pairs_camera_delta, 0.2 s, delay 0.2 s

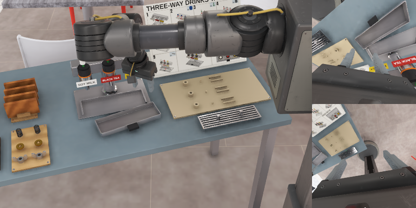R 494 -373 1410, 3 74 67, 100 -2 -2, 110. L -45 -64 1521, 12 60 79, -90 -27 34, 53. Base. Camera 1131, -3 -74 -67

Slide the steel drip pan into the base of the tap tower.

R: position x=+0 y=+0 z=+0 | L: position x=-13 y=+38 z=+10 rotation rx=+4.9 ry=-11.2 rz=-12.3 grip=+3 | base forward=+0 left=+0 turn_left=+0.0
